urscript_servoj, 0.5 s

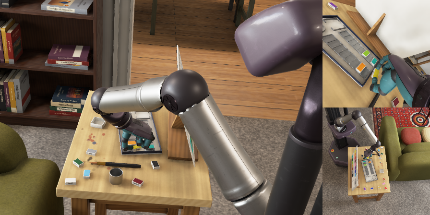R joints -28 45 -16 76 -23 77 122, 578 61 27, 0 0 -100, -13 -99 0, 15, tips 17 26 107, 18 66 108, 7 45 63, -10 42 56, -22 41 51. Torso joints 545. Base. Camera -326 554 818, 72 -45 -52, -48 -87 9
servoj([-0.4965, 0.7855, -0.2738, 1.3326, -0.4076, 1.3375, 2.1334])
rq_move(216)
set_thumb([0.017, 0.026, 0.107])
set_index([0.018, 0.066, 0.108])
set_middle([0.007, 0.045, 0.063])
set_ring([-0.010, 0.042, 0.056])
set_little([-0.022, 0.041, 0.051])
set_torso([0.545])
set_base([0.000, 0.000, 0.0000])

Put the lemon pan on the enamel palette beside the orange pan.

servoj([-0.4451, 0.9239, -0.2869, 1.0950, -0.3061, 1.5135, 2.2124])
rq_move(255)
set_thumb([0.017, 0.033, 0.104])
set_index([0.019, 0.058, 0.104])
set_ring([-0.011, 0.042, 0.057])
set_little([-0.021, 0.041, 0.052])
